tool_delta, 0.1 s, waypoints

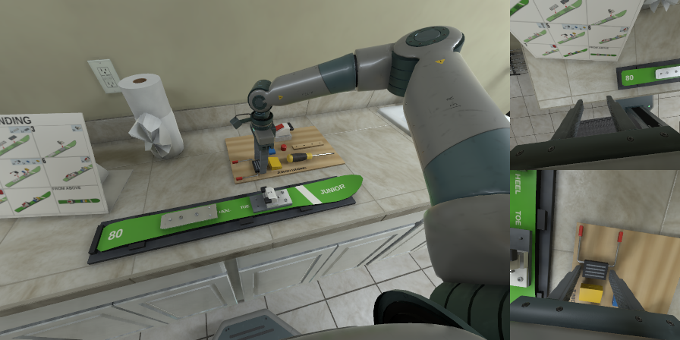R 21 495 510, 0 100 0, -24 0 97, 67. L -558 242 181, 0 100 0, 97 0 24, 56. Base. Head -14 46. Camera 524, 0 72 69, 100 0 0

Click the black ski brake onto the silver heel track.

R500500506500500500500 L499501500500500500500 B500500500 E500499
